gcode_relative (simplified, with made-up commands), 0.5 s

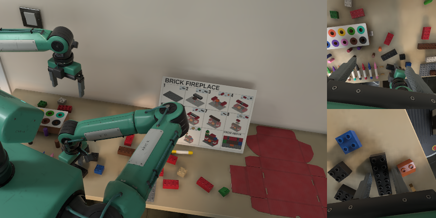R 373 61 21, 0 0 -100, -100 10 0, 44. L 523 169 284, 0 0 -100, 0 -100 0, 110. Base. Camera -157 -418 1012, 70 20 -68, 37 -92 11

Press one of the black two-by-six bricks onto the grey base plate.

T1 G91 G1 X-0.2 Y-0.2 Z-2.1 A0.1 B-0.4 C0.0 S4.4
